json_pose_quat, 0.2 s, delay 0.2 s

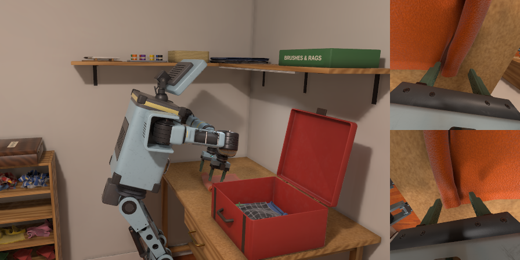R 406 24 56, -26 -1 -97, 97 -1 -26, 66. L 404 205 55, -26 0 -97, -97 0 26, 66. Base. Camera -250 -1782 767, 27 94 -21, 96 -27 2
{"right": {"position": [0.406, 0.024, 0.056], "rotation": [0.088, -0.705, -0.697, 0.094], "gripper": 0.066}, "left": {"position": [0.404, 0.205, 0.055], "rotation": [0.092, 0.702, -0.701, -0.090], "gripper": 0.066}, "base": [0.000, 0.000, 0.000]}

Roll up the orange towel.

{"right": {"position": [0.393, 0.024, 0.065], "rotation": [-0.004, -0.712, -0.702, 0.005], "gripper": 0.080}, "left": {"position": [0.393, 0.204, 0.064], "rotation": [0.006, 0.707, -0.707, -0.001], "gripper": 0.080}}
